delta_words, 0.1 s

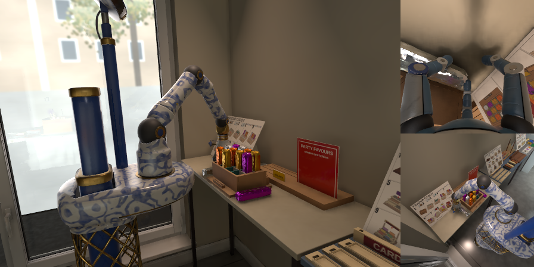R 114 421 1304, 1 100 1, 94 -2 35, 62, tips 0 -39 147, 34 20 146, -34 20 146. Base. Camera 449, -1 18 98, 100 5 0

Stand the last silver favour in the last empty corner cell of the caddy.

R left 16 up 2 near 6 tipaway 0 close 1t500500500i500500501m500500500 B500500500
